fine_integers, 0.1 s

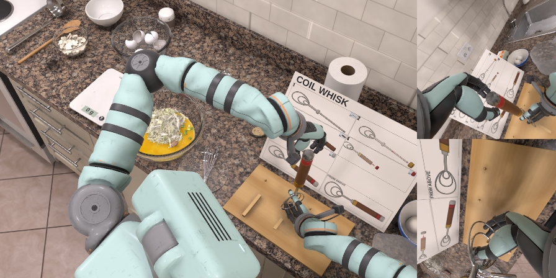R 452 5 83, 56 82 -11, -6 -10 -99, 41, tips 15 14 105, 19 72 106, 4 64 107. L 447 -6 332, -1 0 -100, -90 44 0, 34, tips 13 -16 104, 18 -63 105, 3 -62 105. Base. Camera -136 -192 1197, 45 37 -81, 61 -79 -2
45168,545,8313,-16302,4998,-4484,4122,1474,1416,10505,1892,7204,10596,363,6392,10720,44705,-616,33186,16612,-26568,8,3370,1287,-1637,10435,1753,-6300,10531,312,-6232,10537,0,0,0

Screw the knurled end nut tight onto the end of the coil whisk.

45145,530,8345,-16318,5001,-4486,2661,1502,3071,10283,1799,6101,10581,412,5491,10543,44621,-646,33242,22403,-22003,-55,3371,1299,-1619,10436,1751,-6293,10529,311,-6237,10534,5,9,0
